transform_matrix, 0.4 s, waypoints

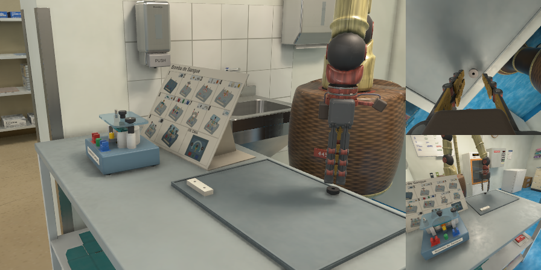R 476 127 67, 0 0 -100, -94 -35 0, 48. Camera 1337 393 401, -76 -58 -28, -61 79 0
matrix: 0.353 -0.936 -0.001 0.476 -0.936 -0.353 0.002 0.127 -0.003 0.000 -1.000 0.067; gripper: 0.048

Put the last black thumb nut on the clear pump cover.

matrix: 0.353 -0.936 -0.001 0.476 -0.936 -0.353 0.002 0.129 -0.002 0.001 -1.000 0.032
